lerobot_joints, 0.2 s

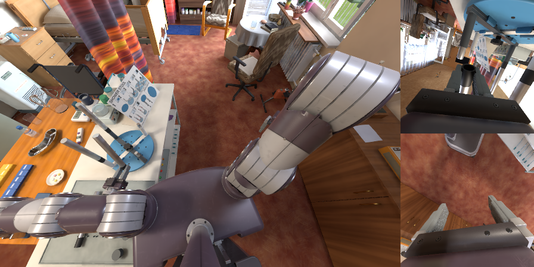R joints 58 -7 25 119 -1 43 0, 202 -418 394, -1 0 -100, 85 53 -1, 94. L joints 76 84 1 121 -92 -77 -19, 320 330 191, 91 -38 -19, 36 93 -13, 28. Torso joints 871. Base. Camera 4 -16 930, 48 -14 -87, -27 -96 0
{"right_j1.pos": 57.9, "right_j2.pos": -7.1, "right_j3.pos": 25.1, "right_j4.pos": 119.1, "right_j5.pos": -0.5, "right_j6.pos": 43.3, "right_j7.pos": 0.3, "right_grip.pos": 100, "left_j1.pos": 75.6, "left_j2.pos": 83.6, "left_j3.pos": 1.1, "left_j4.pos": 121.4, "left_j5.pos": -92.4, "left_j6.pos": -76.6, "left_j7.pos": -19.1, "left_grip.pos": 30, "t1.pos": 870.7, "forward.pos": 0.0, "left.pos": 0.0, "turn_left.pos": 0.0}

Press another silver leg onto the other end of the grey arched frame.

{"right_j1.pos": 58.0, "right_j2.pos": -7.0, "right_j3.pos": 25.0, "right_j4.pos": 119.1, "right_j5.pos": -0.5, "right_j6.pos": 43.3, "right_j7.pos": 0.2, "right_grip.pos": 100, "left_j1.pos": 63.7, "left_j2.pos": 87.2, "left_j3.pos": 3.8, "left_j4.pos": 119.6, "left_j5.pos": -84.1, "left_j6.pos": -91.4, "left_j7.pos": -27.4, "left_grip.pos": 0, "t1.pos": 870.7, "forward.pos": 0.0, "left.pos": 0.0, "turn_left.pos": 0.0}
